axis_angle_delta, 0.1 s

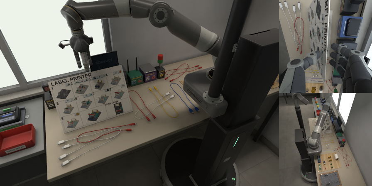R 419 634 315, 0 0 -100, 100 -1 0, 29, tips 0 -27 175, 30 25 178, 0 25 178, -30 25 178. Base. Camera -501 703 816, 72 -30 -63, -40 -91 -2

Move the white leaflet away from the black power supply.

position: -0.1 0.4 -0.8; rotation: -0.11 0.00 0.99 0.3; gripper: 2.1; thumb: 0.0 0.4 0.0; index: 0.0 -0.5 0.0; middle: 0.0 -0.5 0.0; ring: 0.0 -0.5 0.0
base: 0.0 0.0 0.0
